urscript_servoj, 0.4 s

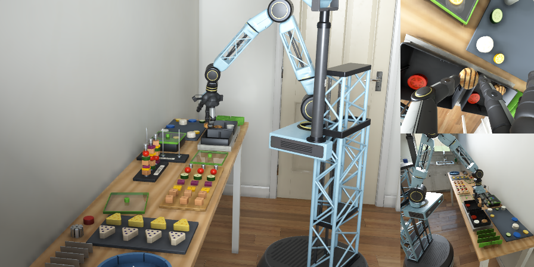R joints -27 17 -3 122 -14 35 72, 582 182 989, 16 -10 -98, 78 -59 19, 40, tips 0 -28 176, 30 126 155, 0 36 192, -30 126 155. Torso joints 477. Base. Camera -1100 2314 1688, 61 -75 -27, -77 -63 0
servoj([-0.4637, 0.2981, -0.0551, 2.1323, -0.2496, 0.6173, 1.2522])
rq_move(187)
set_thumb([0.000, -0.028, 0.176])
set_index([0.030, 0.126, 0.155])
set_middle([0.000, 0.036, 0.192])
set_ring([-0.030, 0.126, 0.155])
set_torso([0.477])
set_base([0.000, 0.000, 0.0000])

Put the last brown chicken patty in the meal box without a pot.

servoj([-0.4644, 0.2645, -0.0096, 2.2123, -0.2695, 0.5604, 1.1330])
rq_move(212)
set_thumb([0.000, -0.025, 0.175])
set_middle([0.000, 0.030, 0.192])
set_base([0.000, 0.000, 0.0002])
